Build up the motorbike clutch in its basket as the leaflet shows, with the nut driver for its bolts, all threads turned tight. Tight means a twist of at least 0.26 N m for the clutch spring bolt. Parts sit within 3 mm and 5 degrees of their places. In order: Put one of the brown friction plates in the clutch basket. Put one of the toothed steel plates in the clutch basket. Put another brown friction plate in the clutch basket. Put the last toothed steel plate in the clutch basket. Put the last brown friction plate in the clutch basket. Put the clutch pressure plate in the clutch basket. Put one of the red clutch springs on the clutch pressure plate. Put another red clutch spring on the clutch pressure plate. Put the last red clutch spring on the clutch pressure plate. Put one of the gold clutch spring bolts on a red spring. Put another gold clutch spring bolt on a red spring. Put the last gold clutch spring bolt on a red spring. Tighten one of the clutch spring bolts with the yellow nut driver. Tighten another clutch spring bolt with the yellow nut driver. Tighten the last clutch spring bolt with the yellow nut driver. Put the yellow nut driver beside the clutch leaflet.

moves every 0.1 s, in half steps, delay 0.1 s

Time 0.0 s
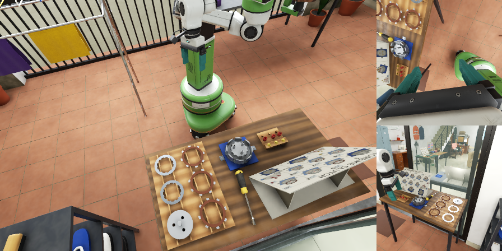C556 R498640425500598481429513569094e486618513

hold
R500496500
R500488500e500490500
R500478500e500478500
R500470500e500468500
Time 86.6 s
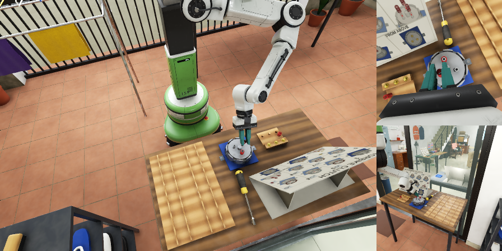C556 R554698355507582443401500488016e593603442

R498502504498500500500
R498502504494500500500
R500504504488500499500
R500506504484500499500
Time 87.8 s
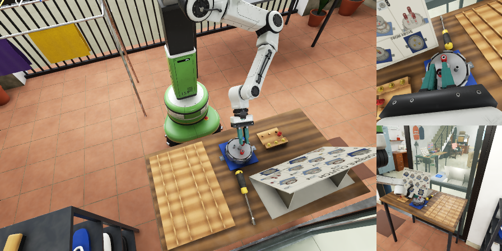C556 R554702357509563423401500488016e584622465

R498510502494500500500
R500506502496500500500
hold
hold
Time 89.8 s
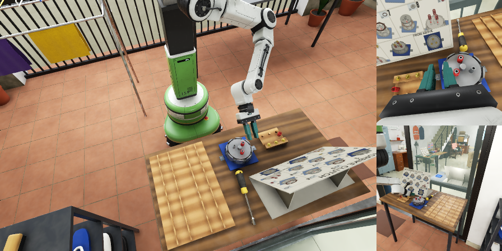C556 R568697362527561425406500467022e580623476

R585506530500462500500e471524533
R583506530500462500500
R583506532498462500500
R583508532500462498500
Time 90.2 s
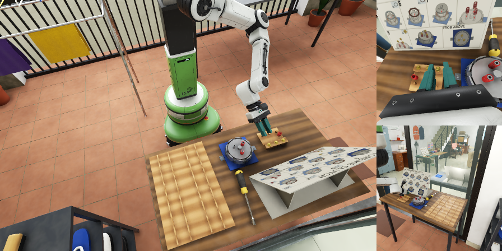C556 R586699368546561435419499442022e574627481

R579512529500464498500
R573522529500464500500e474536501
R563528527500466500500
R547532520500472500500
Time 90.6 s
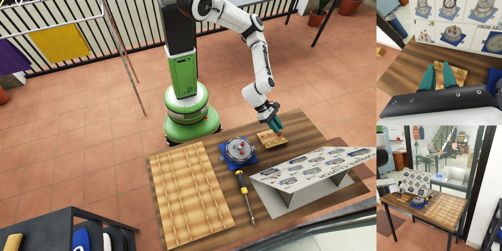C556 R602703374561561449436500423022e569634482

R533526513500480498500
R520518509500486500500
R510510504500492500500
hold
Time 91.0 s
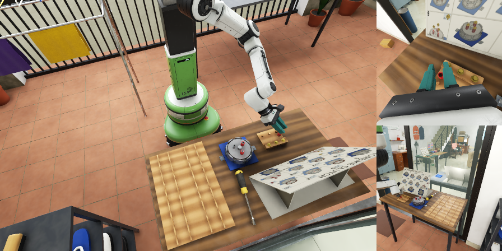C556 R607707376566561456445500416022e567638480

hold
hold
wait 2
R500518500
R500534500
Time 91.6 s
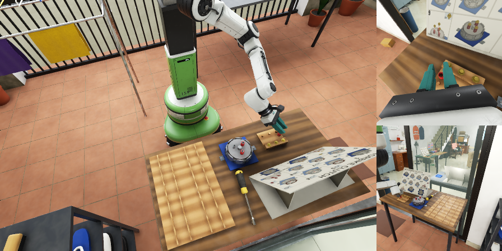C556 R607709377567561457446500416022e567639479

R498534500
R498524500e486516495
R500514500e490512498
hold
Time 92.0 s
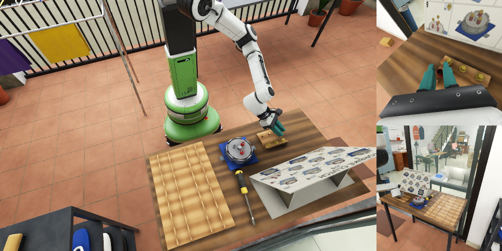C556 R607715376567561457446500416022e564642478

hold
hold
R500498500500500500493
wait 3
R500500500500500500493
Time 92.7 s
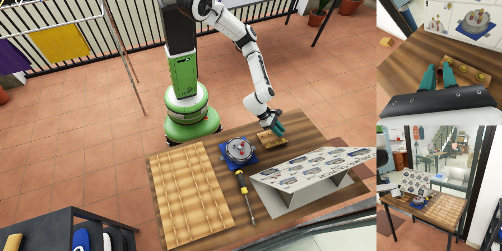C556 R607715376567561457446500416017e564642478

hold
hold
R498500500500500500494
R500490500
R500474500
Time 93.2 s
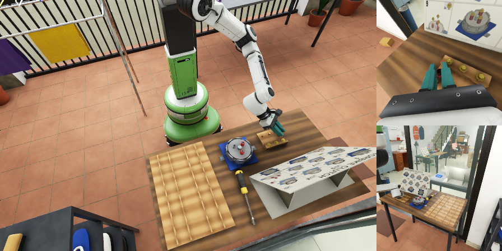C556 R607714376567561457446500416016e565642478

R494456498500502500500
R480442493502504502500
R459444484504510504500e518476505
R429460471508516506500
